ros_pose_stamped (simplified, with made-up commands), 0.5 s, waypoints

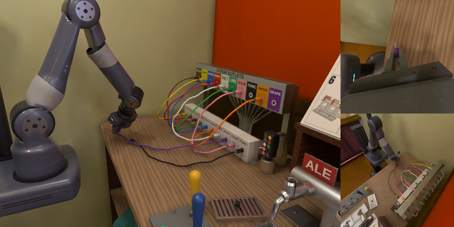R 349 191 918, -23 57 -79, 93 38 0, 13. Base. Camera 164 -813 1335, 38 86 -32, 91 -41 0
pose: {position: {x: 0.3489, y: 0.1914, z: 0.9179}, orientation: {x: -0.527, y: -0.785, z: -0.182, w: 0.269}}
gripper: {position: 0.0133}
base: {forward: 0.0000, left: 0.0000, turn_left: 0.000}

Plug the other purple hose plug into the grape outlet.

pose: {position: {x: 0.4205, y: 0.0828, z: 1.0408}, orientation: {x: -0.704, y: -0.631, z: -0.242, w: 0.216}}
gripper: {position: 0.0000}
